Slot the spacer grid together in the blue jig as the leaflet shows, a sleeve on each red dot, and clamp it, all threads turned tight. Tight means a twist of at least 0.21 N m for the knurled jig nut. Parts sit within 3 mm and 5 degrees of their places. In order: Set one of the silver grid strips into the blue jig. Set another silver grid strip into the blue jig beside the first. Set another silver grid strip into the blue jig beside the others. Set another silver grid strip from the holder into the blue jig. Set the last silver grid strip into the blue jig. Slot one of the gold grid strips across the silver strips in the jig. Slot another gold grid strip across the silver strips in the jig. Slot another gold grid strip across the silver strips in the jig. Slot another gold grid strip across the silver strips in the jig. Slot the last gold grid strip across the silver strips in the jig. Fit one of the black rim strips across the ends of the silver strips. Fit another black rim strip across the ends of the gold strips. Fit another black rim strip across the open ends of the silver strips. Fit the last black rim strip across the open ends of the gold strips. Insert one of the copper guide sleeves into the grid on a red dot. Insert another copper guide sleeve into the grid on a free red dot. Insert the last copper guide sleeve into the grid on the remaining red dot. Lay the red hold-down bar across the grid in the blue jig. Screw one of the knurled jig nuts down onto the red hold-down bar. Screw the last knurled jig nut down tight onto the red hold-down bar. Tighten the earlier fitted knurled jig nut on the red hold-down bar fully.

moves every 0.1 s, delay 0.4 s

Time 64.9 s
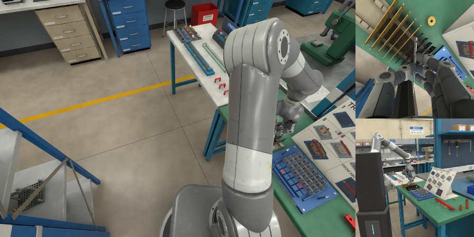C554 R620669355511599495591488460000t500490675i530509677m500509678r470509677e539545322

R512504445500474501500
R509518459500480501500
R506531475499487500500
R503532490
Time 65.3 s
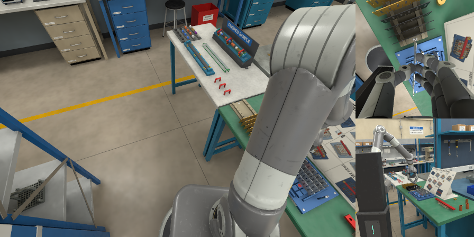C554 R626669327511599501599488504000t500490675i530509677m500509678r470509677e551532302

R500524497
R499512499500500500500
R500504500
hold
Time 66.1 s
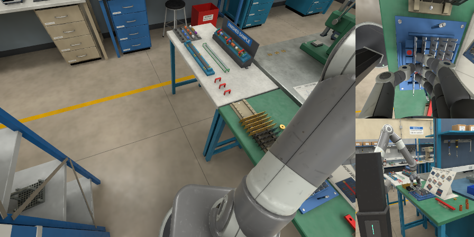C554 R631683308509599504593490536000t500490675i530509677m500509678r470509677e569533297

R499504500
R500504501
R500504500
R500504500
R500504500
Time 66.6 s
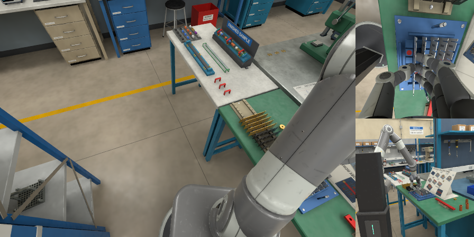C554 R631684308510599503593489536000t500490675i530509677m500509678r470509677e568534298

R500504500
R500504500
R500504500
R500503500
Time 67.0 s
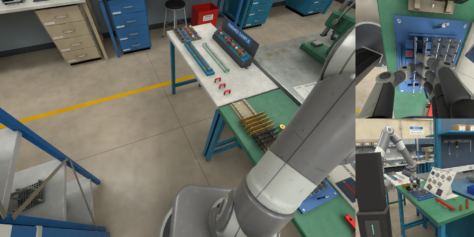C554 R631686308510599503593489536000t500490675i530509677m500509678r470509677e570535299

hold
hold
hold
Rt500513494i500493497m500492497r500493497
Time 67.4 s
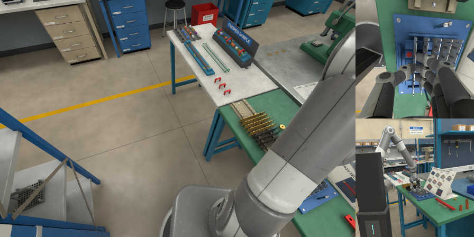C554 R631688308510599503593489536000t500490675i530509677m500509678r470509677e571535300

Rt500499500i500499500m500499500r500499500
Rt500498500i500501500m500501500r500501500
Rt500498500i500503500m500503500r500503500
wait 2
R500493500
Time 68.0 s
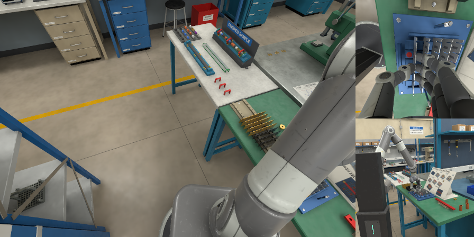C554 R631688308510599503593489536000t500489675i530509678m500509678r470509678e572536300

R500482500
R499473504500503500500
R497467512500507500500t500499500m500501500
R494473527500514499500t500498500i500501500e468496509
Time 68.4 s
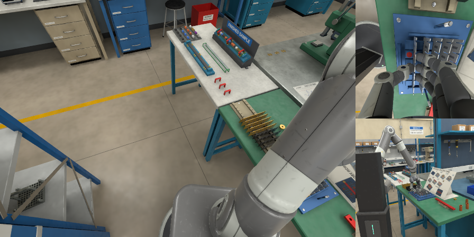C554 R631688308510599503593489536001t500487676i530511677m500511678r470512678e572536300

R492486542499521499500r500501500
R489497553499526500500
R488500557500529499500
R488500558500530499500
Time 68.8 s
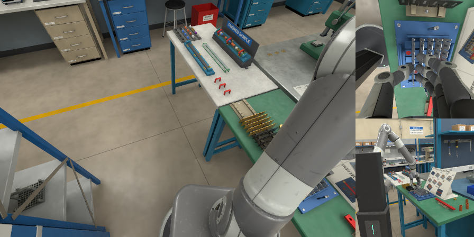C554 R630677311511599503594489531002t500487675i530512678m500512678r470512678e562531296

R488500559500529499500
R488501559501529499500
R488501558501530499500
R488500557500530499500
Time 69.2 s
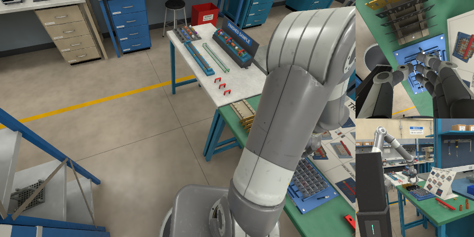C554 R626674332512599498599488494004t500485675i530513678m500513678r470513678e549537311

R488500558500530499500
R489500558500529499500
R489500556500529499500
R490506550501526499500
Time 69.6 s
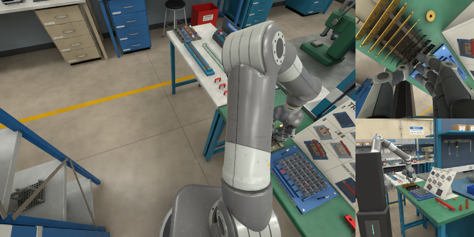C554 R620674358512599492586486450004t500485675i530513678m500513678r470513678e537552329

R493516539501520500500
R496521525501513500500
R499521511501506500500
R500515502
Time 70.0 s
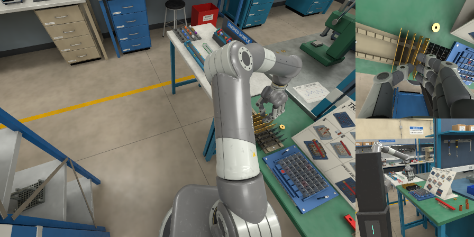C554 R615673384509599486554484418004t500485675i530513678m500513678r470513678e532570341

R501507500
R501502499501500500500
hold
hold
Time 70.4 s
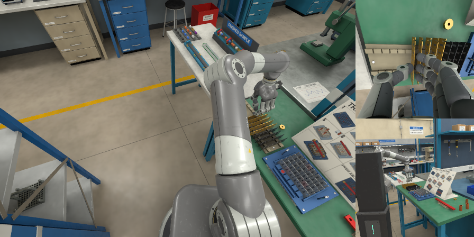C554 R612682396506599484535483408004t500485675i530513678m500513678r470513678e535582347

hold
hold
R500505500500500501500
R500511500e501508503
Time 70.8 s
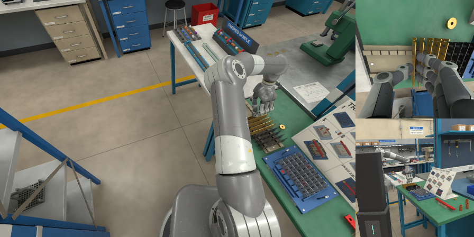C554 R612684396506599485535484408004t500485675i530513678m500513678r470513678e535583348

R500512500500500501500e500509503
R499509500
R499507500
R500506501
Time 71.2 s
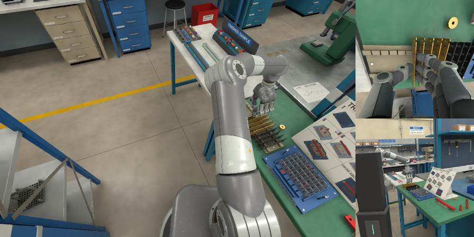C554 R612685396505599485535485408004t500485675i530513678m500513678r470513678e535583348

R500505502
R500504501
hold
Ri500501501
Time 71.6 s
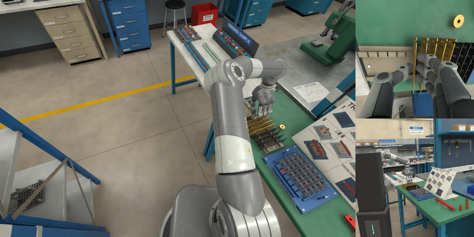C554 R612689396504599485535485408004t500485675i530513678m500513678r470513678e536586349

hold
Rm500501500
hold
hold
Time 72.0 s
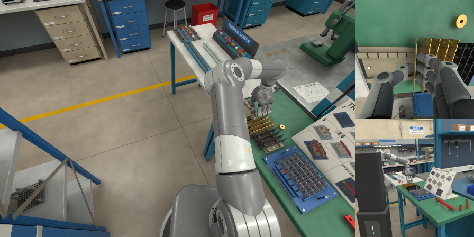C554 R612690396504599485535485408004t500485675i530512678m500512678r470513678e536587349

hold
Rt500504500i500496500m500496500r500496500
hold
R500501500i500495500m500496500
Ri500499500m500501500r500501500
Rt500507496i500496498m500496498r500497498
Rt500517491i500491495m500491496r500491496
Rt500525486i500485493m500485494r500485494
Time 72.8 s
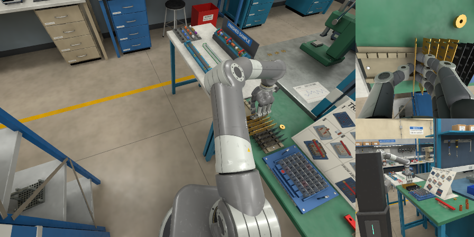C554 R612690396504599485535485408000t500487676i530510678m500510678r470510678e536587350

Rm500486494
hold
hold
R500496500r500487494
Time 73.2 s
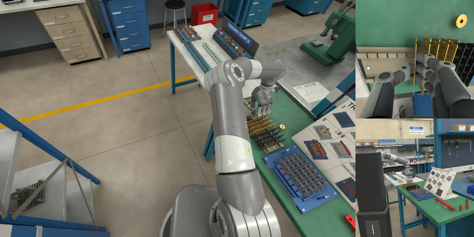C554 R612691396504599485535485408000t500490674i530509677m500509677r470509677e536588350

R500491500
R500485499
R500480499
R500472499
R502467497
R506466485
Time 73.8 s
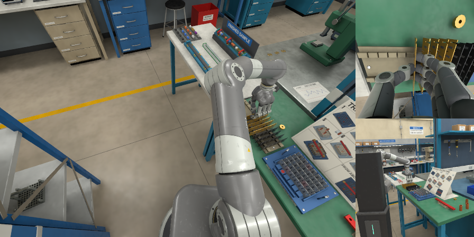C554 R612689396504599485535485408000t500490674i530508677m500509677r470509677e536587349

R512470470
R519482456500500500500
R522494448501500500500
R524500443
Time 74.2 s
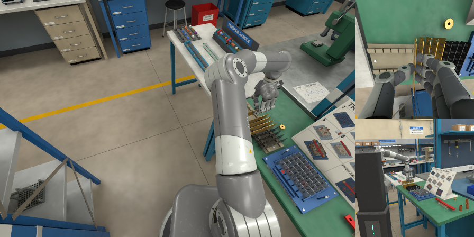C554 R612677395505599486535485408000t500490674i530508677m500509677r470509677e535580346

R525500441e510483490
R525499441500500501500e513485490
R524499442
R524500441500500500500
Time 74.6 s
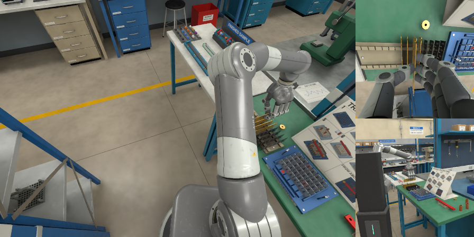C554 R620669378505599487535486407000t500490674i530508677m500509677r470509677e535568341

R524500441
R524499441500500500500
R525499441
R525500441501500500500
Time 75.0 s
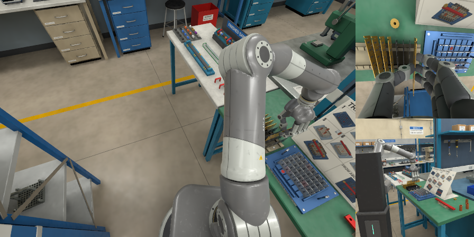C554 R631669351504599488536488407000t500490674i530508677m500509677r470509677e541560335

R524501443
R521504448
R518509457
R511515474
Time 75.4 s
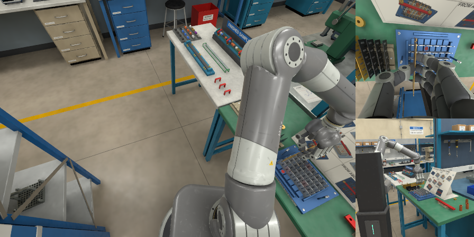C554 R642669325504599489536489407000t500490674i530508677m500509677r470509677e552554329

R504518489
R500513497500500499500
R500504500
hold
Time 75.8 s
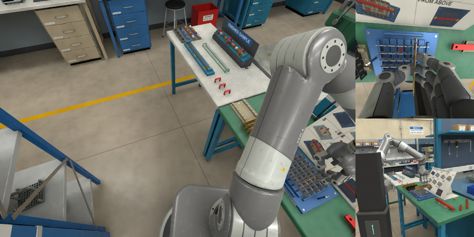C554 R652671302503599490536490407000t500490674i530508677m500509677r470509677e566551323

hold
hold
R500500500
R500501501
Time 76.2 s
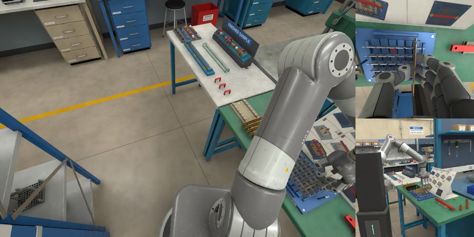C554 R653677299504599490536490407000t500490674i530508677m500509677r470509677e570553324

R500503501501501500500
R500504501
R500505500
R500505500
